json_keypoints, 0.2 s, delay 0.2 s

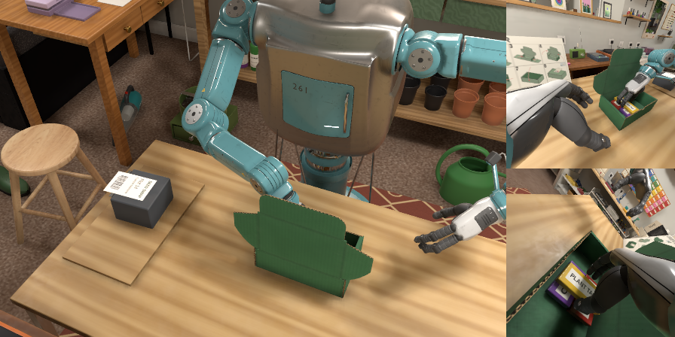R 521 119 759, 10 0 -99, 2 100 0, 54, tips 15 12 125, 21 81 125, 5 81 125. L 452 362 879, -14 -70 -70, -98 21 0, 73, tips 15 -3 124, 21 -91 126, 4 -91 125. Base. Camera 1248 335 1728, -66 -32 -68, -42 91 -2
{"right": {"points": [508.3, 118.7, 878.2, 519.7, 82.1, 758.6, 521.4, 155.7, 759.0], "thumb": [14.8, 12.4, 124.5], "index": [21.4, 80.8, 125.3], "middle": [4.5, 81.1, 125.4]}, "left": {"points": [469.2, 445.9, 963.5, 406.5, 371.8, 879.1, 497.4, 352.7, 879.4], "thumb": [14.9, -2.8, 124.4], "index": [20.8, -90.6, 125.6], "middle": [3.7, -90.8, 125.1]}, "base": [0.0, 0.0, 0.000]}

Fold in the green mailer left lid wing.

{"right": {"points": [508.4, 119.5, 903.0, 511.3, 90.0, 782.9, 526.7, 147.6, 784.0], "thumb": [15.9, 22.7, 123.6], "index": [21.4, 73.1, 124.3], "middle": [4.6, 75.4, 124.4]}, "left": {"points": [491.1, 430.9, 976.9, 448.0, 346.2, 898.2, 504.5, 336.7, 898.4], "thumb": [15.0, -20.9, 124.4], "index": [20.8, -70.7, 125.6], "middle": [3.8, -70.4, 125.2]}}
